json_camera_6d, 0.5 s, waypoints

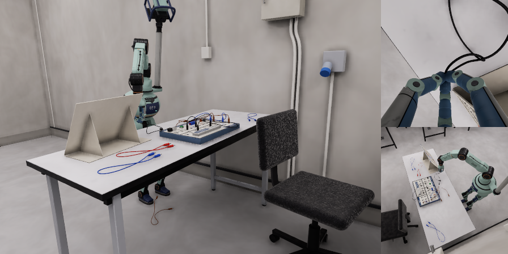R -313 -41 1703, 3 97 24, -7 25 -97, 0, tips 0 -5 148, 7 4 147, -6 5 147. Base. Camera 1174, -3 -97 -23
{"arm": {"position": [-0.313, -0.041, 1.703], "rotation": [0.997, -0.011, -0.077, -0.072, 0.246, -0.967], "gripper": 0.000, "thumb": [0.000, -0.005, 0.148], "index": [0.007, 0.004, 0.147], "middle": [-0.006, 0.005, 0.147]}, "base": [0.000, 0.000, 0.000]}

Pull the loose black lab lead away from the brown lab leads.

{"arm": {"position": [-0.244, 0.014, 1.699], "rotation": [0.997, -0.015, -0.078, -0.072, 0.242, -0.968], "gripper": 0.000, "thumb": [0.000, 0.007, 0.141], "index": [-0.006, -0.004, 0.139], "middle": [0.007, -0.004, 0.139]}, "base": [0.000, 0.000, 0.000]}
